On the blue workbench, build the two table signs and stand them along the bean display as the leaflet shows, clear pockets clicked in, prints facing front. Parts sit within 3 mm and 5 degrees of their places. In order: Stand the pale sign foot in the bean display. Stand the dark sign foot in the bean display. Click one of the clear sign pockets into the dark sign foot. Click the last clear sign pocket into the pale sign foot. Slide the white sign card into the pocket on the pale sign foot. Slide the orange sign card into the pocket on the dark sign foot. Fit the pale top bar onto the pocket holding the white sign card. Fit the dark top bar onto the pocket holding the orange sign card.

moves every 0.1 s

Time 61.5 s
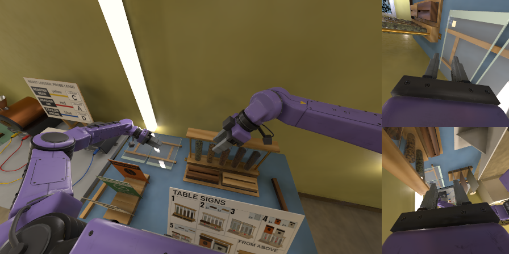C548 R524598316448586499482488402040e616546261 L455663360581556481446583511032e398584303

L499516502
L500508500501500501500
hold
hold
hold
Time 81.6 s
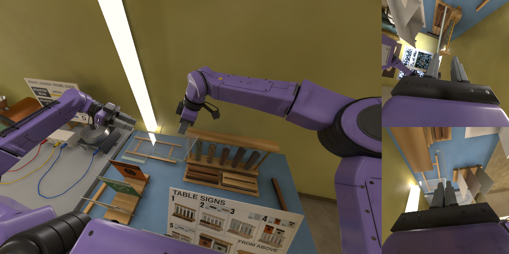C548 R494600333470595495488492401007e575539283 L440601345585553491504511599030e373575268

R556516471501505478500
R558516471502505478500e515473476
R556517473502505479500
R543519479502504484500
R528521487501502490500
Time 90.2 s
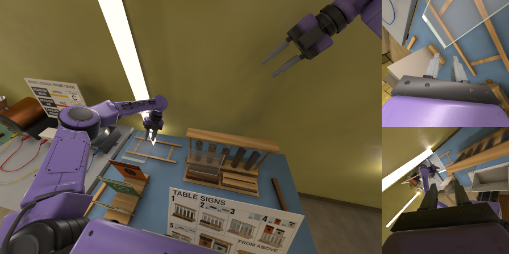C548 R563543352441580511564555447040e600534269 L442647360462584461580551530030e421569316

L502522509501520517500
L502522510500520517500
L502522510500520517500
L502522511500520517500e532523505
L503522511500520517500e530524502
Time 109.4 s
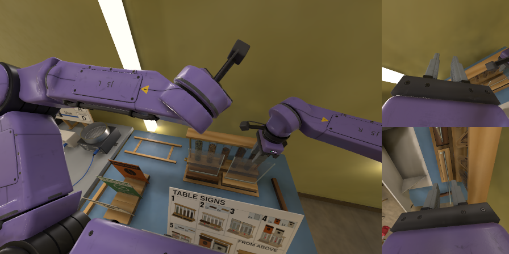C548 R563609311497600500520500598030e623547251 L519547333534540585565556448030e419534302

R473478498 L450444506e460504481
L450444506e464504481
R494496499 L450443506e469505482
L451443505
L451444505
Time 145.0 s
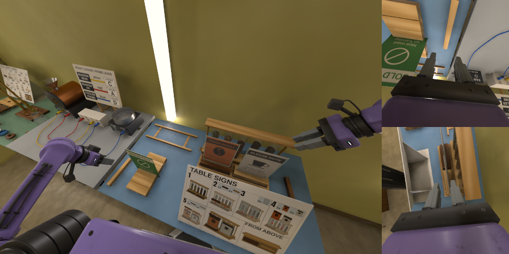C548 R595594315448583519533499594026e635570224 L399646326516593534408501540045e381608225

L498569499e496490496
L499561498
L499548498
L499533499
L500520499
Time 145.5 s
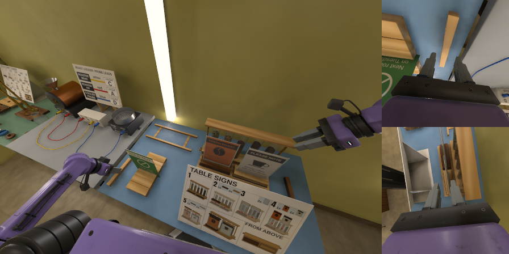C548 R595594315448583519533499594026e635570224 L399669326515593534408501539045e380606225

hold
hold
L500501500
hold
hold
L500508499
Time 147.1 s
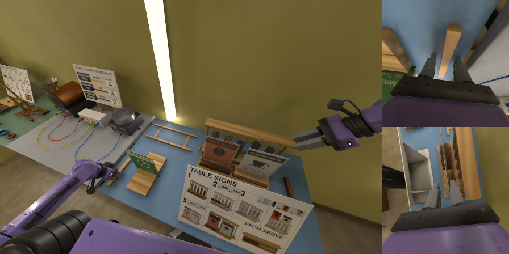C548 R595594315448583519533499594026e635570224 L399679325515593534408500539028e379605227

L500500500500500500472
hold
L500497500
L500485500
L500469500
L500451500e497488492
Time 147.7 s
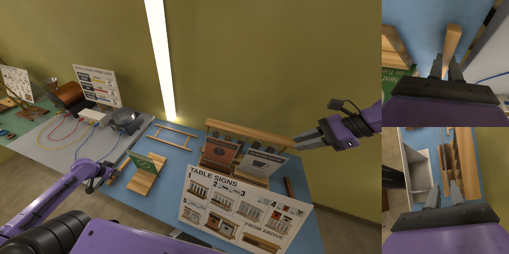C548 R595594315448583519533499594026e635570224 L399675325515593534408500539019e379604226

L501438500e497487492
L501430500e496485493
L500428499e495484497
L500427500e494485500
L500427500e493485504
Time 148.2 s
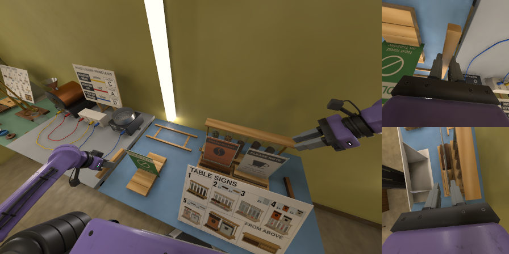C548 R595594315448583519533499594026e635570224 L399649325515593535408500539019e377598224

L501427500e492484507
L502427500e491482510
L509428500500502500500e491483516
L518432501500505500500
L535443502500511501500
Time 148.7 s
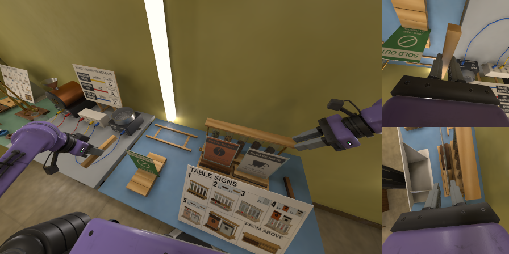C548 R595594315448583519533499594026e635570224 L401620325515593534409500540019e374592228

L551457502499517501500
L564472502499521501500
L571483502499523501500
L574490502500524500500
L574493502500524500500
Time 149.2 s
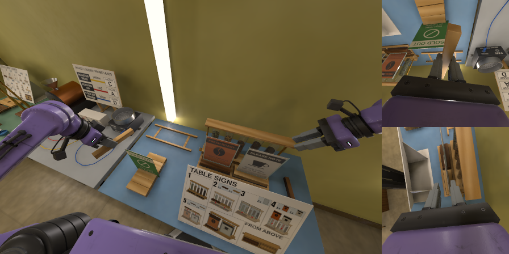C548 R595594315448583519533499594026e635570224 L424608326521593528423499563019e370584244

L575493501500524500500
L574493501500524501500
L575493501500524501500
L575493501500524500500
L575494501500524500500
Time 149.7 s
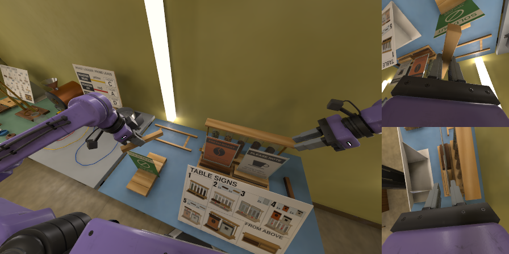C548 R595594315448583519533499594026e635570224 L454606327528594519447498585019e373573268

L574494501500523500500
L574494500500522500500
L574494500500521499500e544474559
L575495499500520499500e549479556
L575496499500518499500
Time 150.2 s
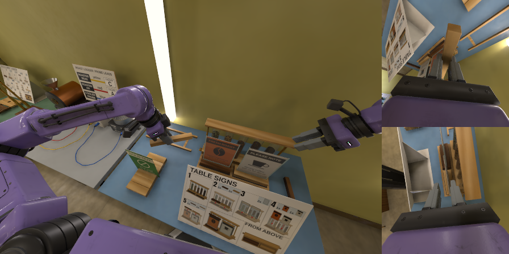C548 R595594315448583519533499594026e635570224 L484603327532594509475499597019e388561293

L575498498500517499500
L575498497500515498500
L575499496500514498500e561489536
L574499496500512498500e564494532
L574499496500512498500e566497527
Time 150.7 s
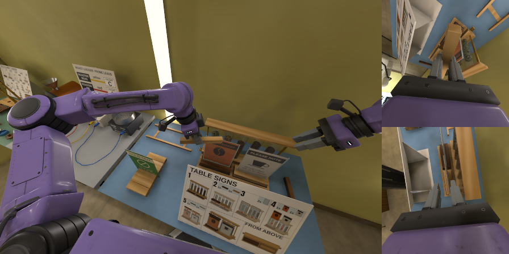C548 R595594315448583519533499594026e635570224 L513603326533594502497499600019e412555310

L574500496500511498500e567499522
L574500496500511498500e569501517
L575500496500511498500e571504512
L574500496500511498500e571505506
L574499496500511497500e572507501
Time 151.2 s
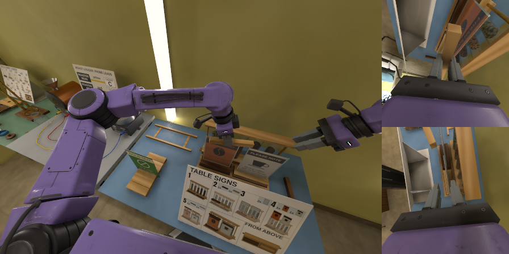C548 R595594315448583519533499594026e635570224 L543603324534594495513501599019e441555317

L574500496501511497500e573509495
L574500496501512498500e574511488
L574500496501512498500e578513481
L571500496500511498500e577513473
L556507497500508498500e561514475
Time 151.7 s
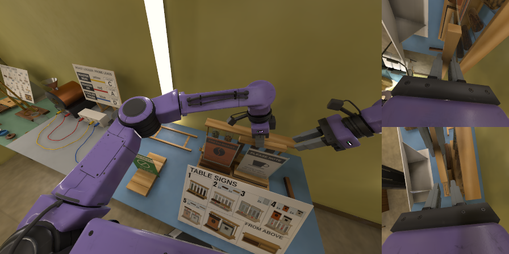C548 R595594315448583519533499594026e635570224 L572603322534593489529501596019e471560311

L538513498501505498500
L520514500
L508511502501501499500
hold
hold
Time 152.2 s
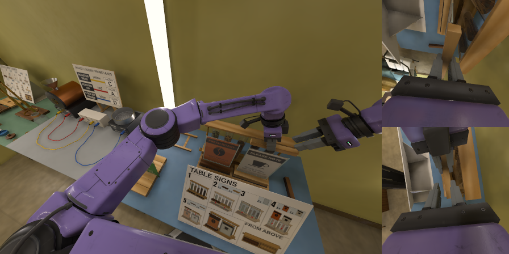C548 R595594315448583519533499594026e635570224 L582607321535593487534500594019e482563306

hold
hold
hold
hold
hold
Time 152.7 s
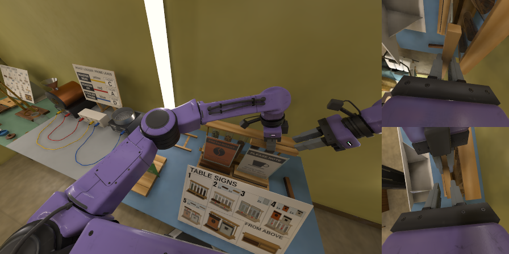C548 R595594315448583519533499594026e635570224 L582607322535593487534500594019e482564306

L500511499500500499500
L500520497
L499521497
L499513498
L499505500
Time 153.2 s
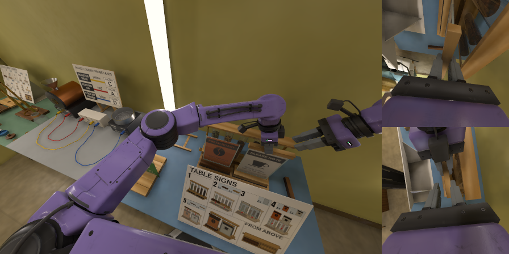C548 R595594315448583519533499594026e635570224 L582613321536593487534500594019e481566307

hold
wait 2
L500501500
L500502499
L500504499
L500505499
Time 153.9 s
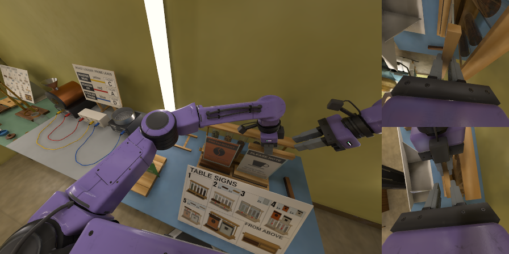C548 R595594315448583519533499594026e635570224 L582614321536593487534500594019e481566307

L499506500
L499507500
L499508500
L500508500
L500507500
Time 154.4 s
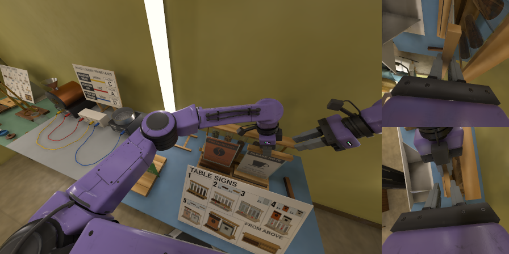C548 R595594315448583519533499594026e635570224 L582617321536593487534500594019e481567308

hold
hold
hold
L500502500499500499521
hold
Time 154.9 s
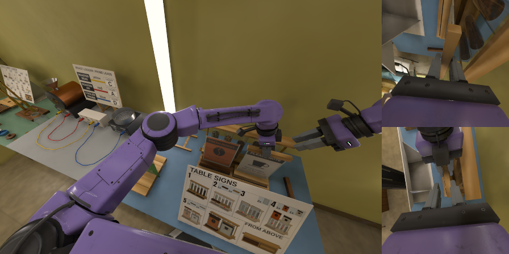C548 R595594315448583519533499594026e635570224 L582618321536593487534500594039e481568308

hold
hold
R502504498499502499519 L499492500
R508511495497507497500 L499481500e500493499
R515520492495512495500 L488472501e488490506
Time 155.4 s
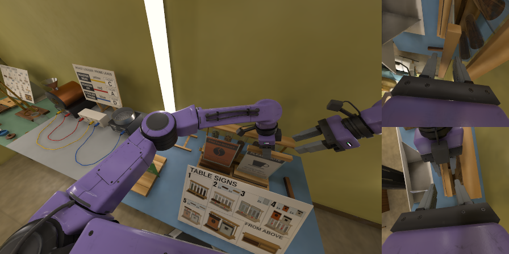C548 R596595315449584519535500593045e635570223 L582616321536592487534500594040e480567308

R521527488493517493500 L469471504
R524532486491520491500 L449476506
R525535485490522490500 L434484509
R525536485490522490500 L426489509e427492521
R525537485490522491500 L424493510e425495515
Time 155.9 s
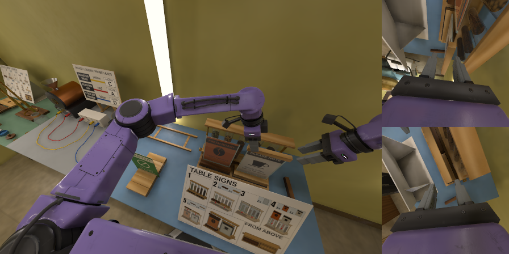C548 R605608309464591521559505580045e635573216 L564607323537592487533500594040e461562316

R525538485490522491500 L424493509e426498509
R524539486491523492500 L424493509e427499503
R522540487491523493500 L424494509e430502498
R521542488491524493500 L423494509e430502492
R520543490491524494500 L423494509e432503487
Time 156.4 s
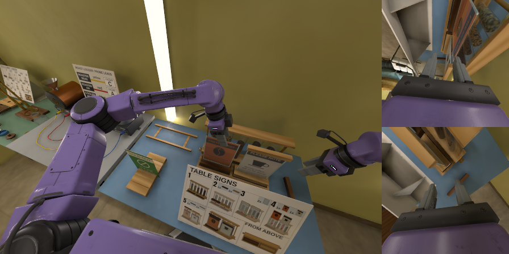C548 R615623304480596517582507557045e635575211 L534604327537592487533499594040e431562317

R518545491491524495500 L423494509e434504482
R517546492492524496500 L430494508e442505480
R516547492492524496500 L440495507e452504480
R516547493493524496500 L456497505e466503484
R516547493493524496500
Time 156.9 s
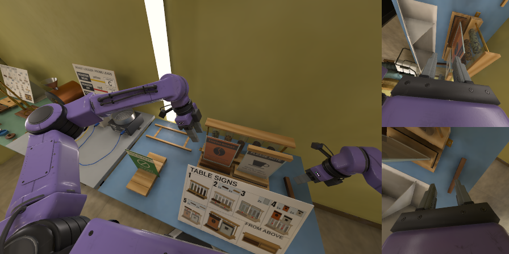C548 R622642301491599510596507526045e635576212 L508602330537592487533500594040e409563310

R515547493493525496500 L489500501
R516547493492525496500 L497500500
R515547492492525496500
R515546492492524496500
R512544493494521497500
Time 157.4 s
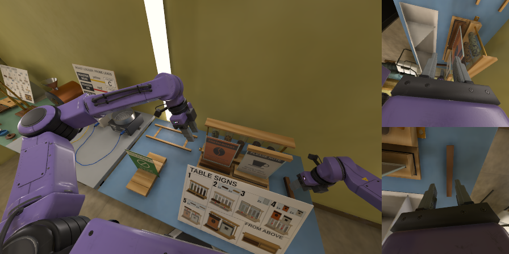C548 R628661298498600501600502491045e635578218 L505602331536592487534500594040e407563309

R508538495496514498500
R505529498498508499500
R503518499
R501509500
hold
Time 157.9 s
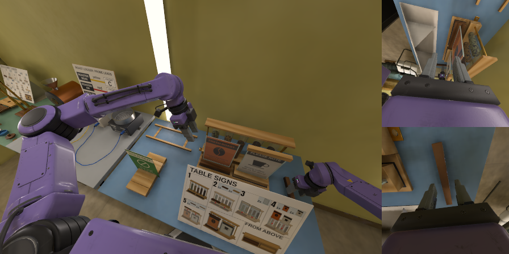C548 R630672297499600497597500478045e635579223 L505602331536592487534500594040e407563309

hold
hold
R499508500
R499515500
R499521500
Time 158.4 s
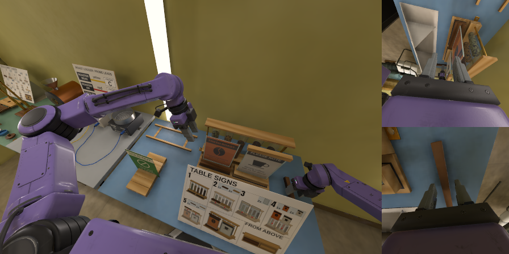C548 R630675297499600497598500478045e635580224 L505602331536592487534500594040e407563309

R500520500
R501514500
R500508500501500499500
hold
hold
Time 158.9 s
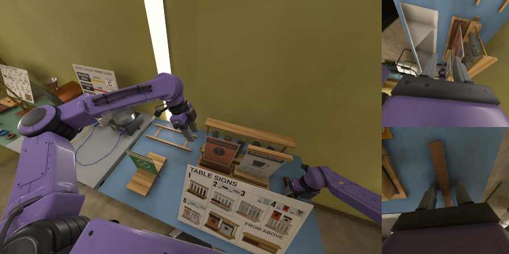C548 R630680297500600498598500478045e635581227 L505602331536592487534500594040e407563309

hold
R500500499500500500460
R500500499500500500460
R500499500500500500472
R500499500
R500497500
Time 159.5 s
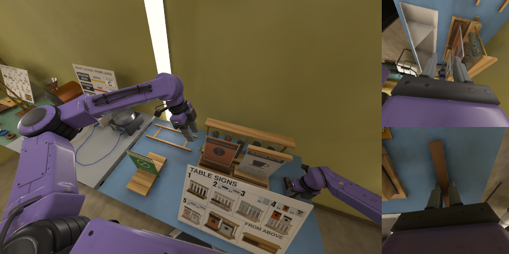C548 R630680296500600498597500478019e635581226 L505602331536592487534500594040e407563309

R500485500
R500470500
R500451500
R500439499
R499431500
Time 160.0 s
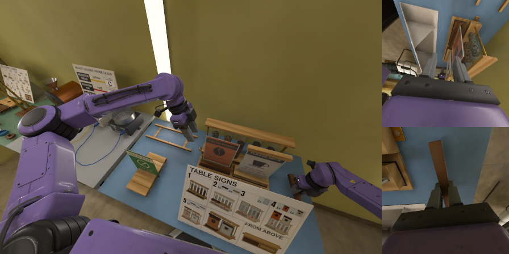C548 R630667296500600499598500478019e635578221 L505602331536592487534500594040e407563309

R499428500
R500427500
R500427499
R499427499
R498427500499501501500
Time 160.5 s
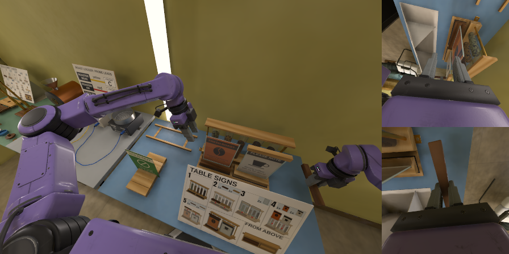C548 R630638296500600499597500478019e635576214 L505602331536592487534500594040e407563309

R492429501500503501500
R484432503502506502500
R470443506504512503500
R458455508507517504500
R449470509508520505500
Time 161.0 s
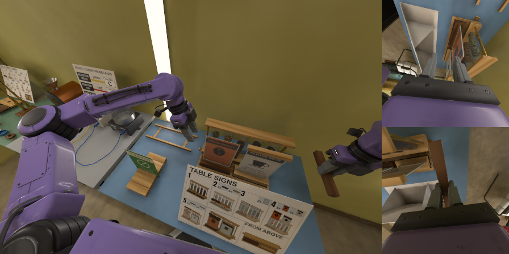C548 R622613298498600503594503467019e635573215 L505602331536592487534500594040e407563309

R446481510509521505500
R445488511509522506500
R446491512509523506500
R446493513508523505500
R447494514507524505500e501494522
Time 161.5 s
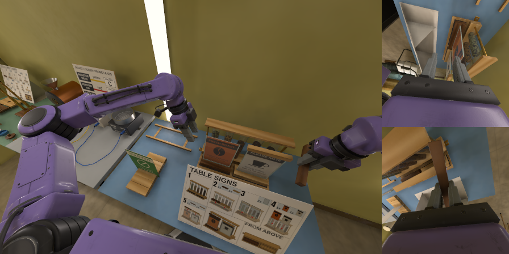C548 R601607302494599516580514441019e635571218 L505602331536592487534500594040e407563309

R447494517506524504500e500494530
R449495518504524504500
R451496520502524504500
R453496521500524504500
R455497523499525504500
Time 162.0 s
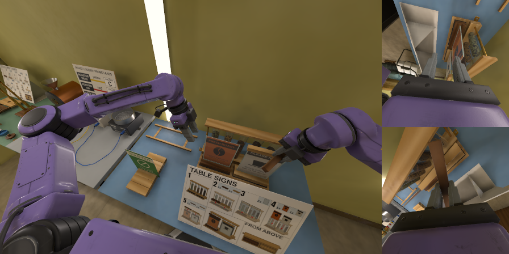C548 R581605310496597523555521419019e634568233 L505602331536592487534500594040e407563309

R456497523497525503500
R458498524496524503500
R459498524495524503500
R460499525494524503500
R461499525494524503500
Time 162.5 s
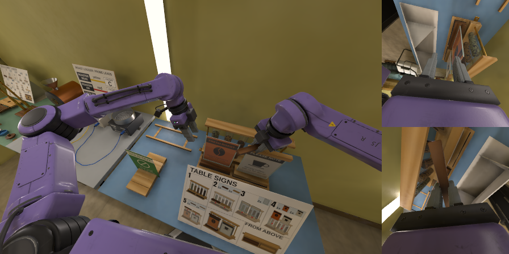C548 R564605319500598517524517404019e626563255 L505602331536592487534500594040e407563309

R461499525493524503500
R461498525494523503500
R461498525494523503500
R461498525494523503500
R461498525493524503500
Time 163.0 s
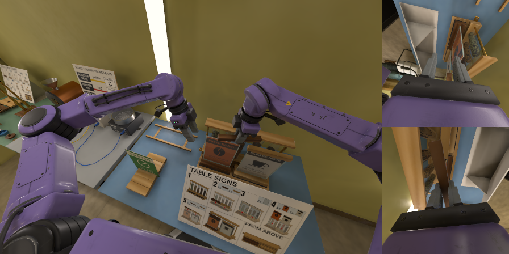C548 R549604330500600508491508401019e613561272 L505602331536592487534500594040e407563309

R462500524494523503500
R470506519495519502500
R479513514497513502500
R489513507
R496510503
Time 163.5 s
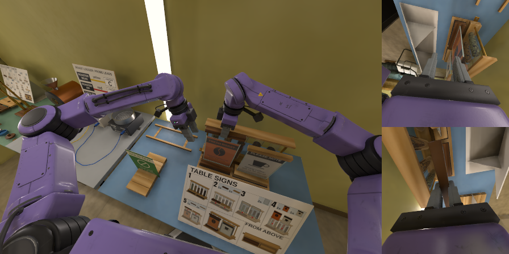C548 R537607337498600501467500406019e601563282 L505602331536592487534500594040e407563309

R499505501
hold
hold
hold
hold
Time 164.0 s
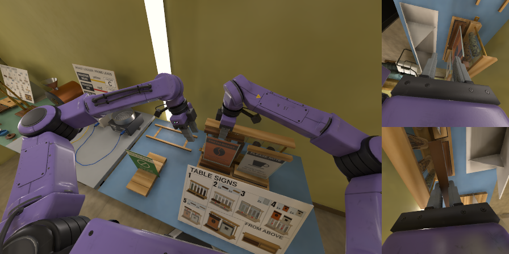C548 R537608337498600501466500406019e601564282 L505602331536592487534500594040e407563309

hold
R502510499
R503519498500501501500
R503520498
R502513499
hold
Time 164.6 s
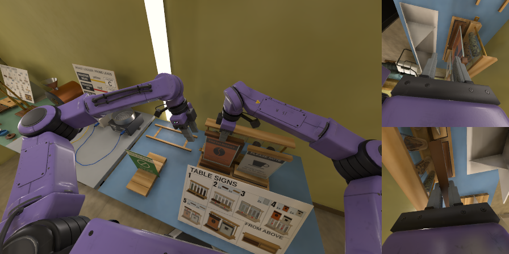C548 R538614337497600501466500406019e602567282 L505602331536592487534500594040e407563309

hold
hold
R500500500
R500502500
R500504501
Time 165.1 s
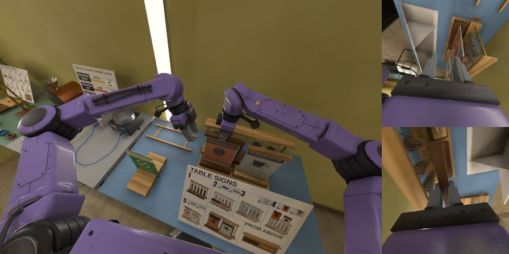C548 R538614337497600501465500406019e603567282 L505602331536592487534500594040e407563309

R499506500
R499507500
R500507500
R500507500
R500508500
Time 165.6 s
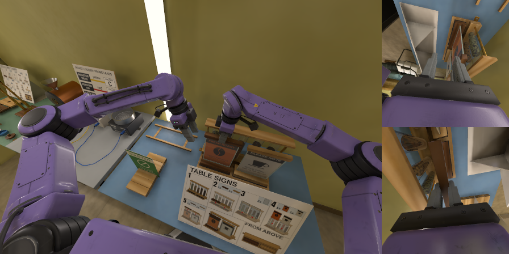C548 R537617337497600501466500406019e603568282 L505602331536592487534500594040e407563309

R500508499
R500507499
hold
R500499500
hold
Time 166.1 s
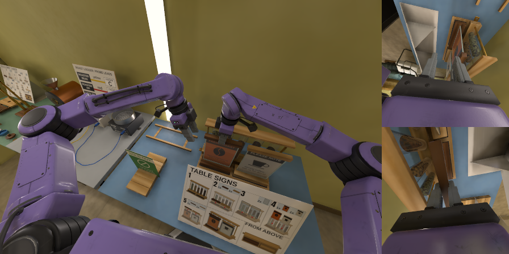C548 R538618337498600501466500406019e603569282 L505602331536592487534500594040e407563309

hold
hold
hold
hold
R500500500500500500521
hold
